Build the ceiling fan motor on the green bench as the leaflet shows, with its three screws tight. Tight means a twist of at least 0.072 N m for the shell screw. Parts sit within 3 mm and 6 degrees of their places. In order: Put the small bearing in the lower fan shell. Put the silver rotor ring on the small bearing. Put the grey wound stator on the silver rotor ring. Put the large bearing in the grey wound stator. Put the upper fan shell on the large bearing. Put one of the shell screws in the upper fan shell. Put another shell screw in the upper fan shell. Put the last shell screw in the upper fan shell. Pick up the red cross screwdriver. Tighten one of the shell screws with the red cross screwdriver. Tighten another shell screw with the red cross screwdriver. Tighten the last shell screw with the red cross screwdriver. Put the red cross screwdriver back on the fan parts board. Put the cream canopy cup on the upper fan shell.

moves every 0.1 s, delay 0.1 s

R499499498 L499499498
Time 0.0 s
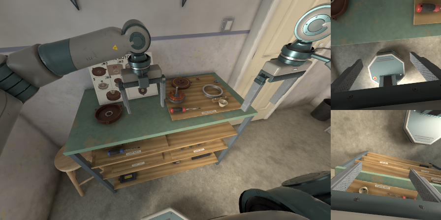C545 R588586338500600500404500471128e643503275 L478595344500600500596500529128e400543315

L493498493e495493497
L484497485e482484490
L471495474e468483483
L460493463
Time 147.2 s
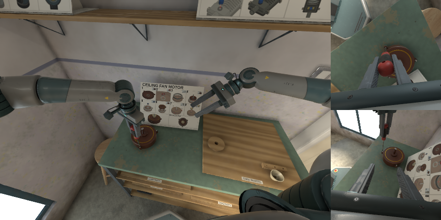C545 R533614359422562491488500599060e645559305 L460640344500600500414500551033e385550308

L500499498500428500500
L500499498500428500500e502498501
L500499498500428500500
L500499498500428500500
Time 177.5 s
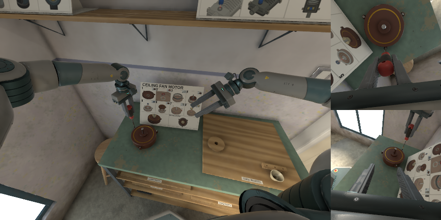C545 R533614359422562491488500599060e645559305 L446640379500600499453499412033e399544314

L500504498500462500500
L499506498
hold
hold
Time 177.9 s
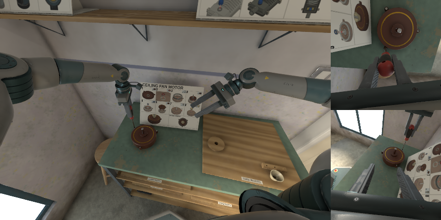C545 R533614359422562491488500599060e645559305 L446641380500600499504499400033e400542314

L500503498500500500500
L500503499500500500500
hold
L499503498500504499500
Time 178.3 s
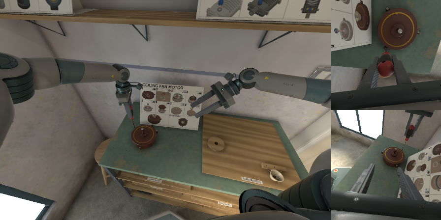C545 R533614359422562491488500599060e645559306 L446641380500600499506499400033e401542315

L499503498500523499500
L499503498500545499500
L499503498500562499500
L498503498500569499500
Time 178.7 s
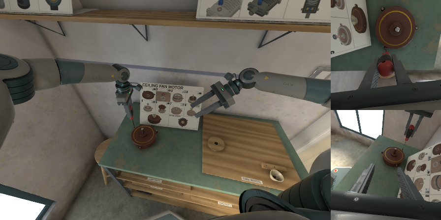C545 R533614359422562491488500599060e645559306 L446641380500600499486499401033e400543315

L498503498500572499500
L498503498500573499500
L498503498500573499500
L498503498500573499500
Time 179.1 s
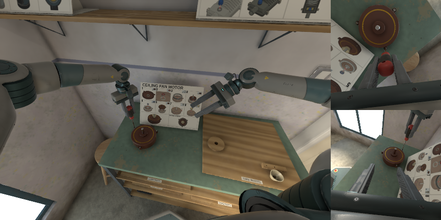C545 R533614359422562491488500599060e645559306 L446641380499600499420499440033e398546314

L498503499500573499500
L498503499500573499500
L499503499500573499500e500510501
L499503499500573499500
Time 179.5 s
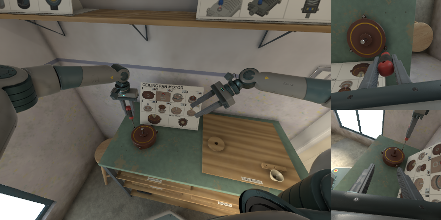C545 R533614359422562491488500599060e645559306 L446641380499600500401499517033e397549314

L499504500500573500500
L499504500500573499500
L499504500500573499500
L499504499500573499500
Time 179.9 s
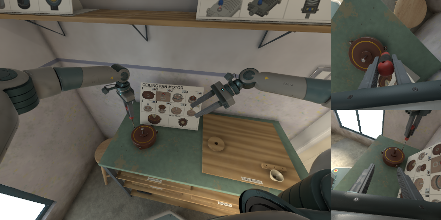C545 R533614359422562491488500599060e645559306 L446641380499600500445500583033e397551314

L500504499500573499500
L500504499500573499500
L500504499500573499500
L500504499500573499500e502508501
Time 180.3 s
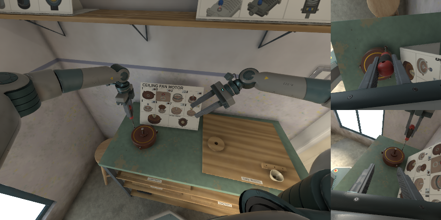C545 R533614359422562491488500599060e645559306 L446641381500600500532500595033e396554314

L500504499500573499500e502507501
L500504498500573500500e502507501
L501504498500573500500e502507501
L501503498500569500500
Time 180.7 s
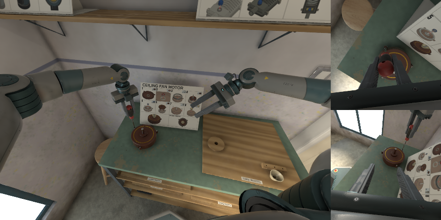C545 R533614359422562491488500599060e645559306 L446641381500600499586500551033e396555314

L500500498500550499500
L499496498500525499500
L499496498501489499500
L499496499501460500500
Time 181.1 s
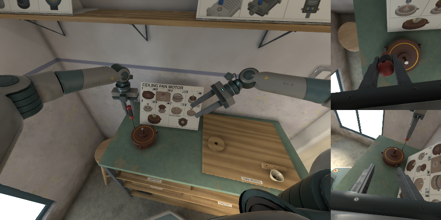C545 R533614359422562491488500599060e645559305 L446641380500600499600500492033e396555314

L499496499501440500500
L499497499500432500500
Re498502503 L498498498500429500500e504496502
L498499498500428500500
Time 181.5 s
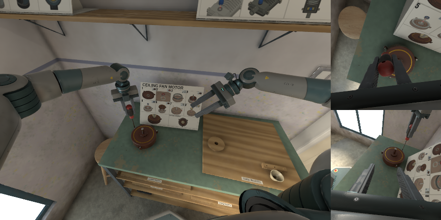C545 R533614359422562491488500599060e645559305 L446640380500600500589500545033e395554313

L498499498500428500500
L499499498500428500500
L498499498500428500500
L498499498501428500500e503495501
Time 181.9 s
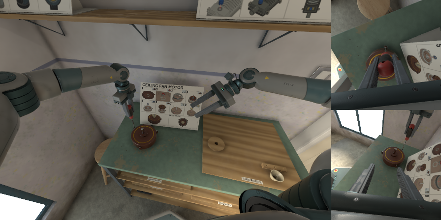C545 R533614359422562491488500599060e645559305 L446640380500600500529500596033e396553313

L498498498501429500500
L499498497501429500500
L500499497500428500500
L500499497500428500500e506493502
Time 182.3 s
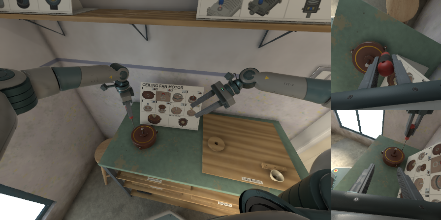C545 R533614359422562491488500599060e645559305 L445640380500600500450500587033e396550313

L500499498500428500500
L499498498500428500500
L500499497500428500500
L500499497500428500500
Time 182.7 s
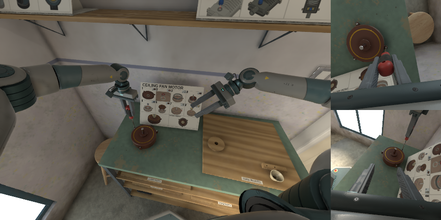C545 R533614359422562491488500599060e645559305 L446640380500600500403500523033e397548314

L500499497500429500500
L500498498500429501500
L500498499500429501500e509491502
L501498499500428501500
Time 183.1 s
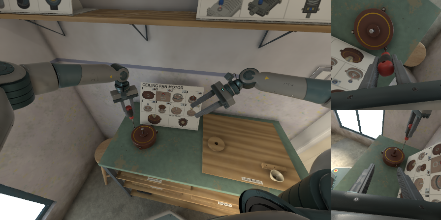C545 R533614359422562491488500599060e645559305 L446640379500600499416500445033e398546314

L501499499500428500500
L501499499500432500500
L499503499500451500500
L499506498500473500500
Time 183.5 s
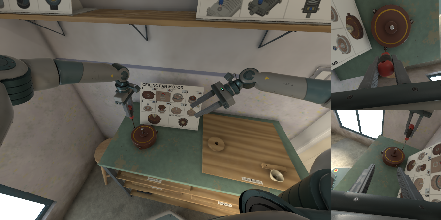C545 R533614359422562491488500599060e645559305 L446640379500600499482499402033e400542314

L499506498
hold
L500504498500499500500
hold
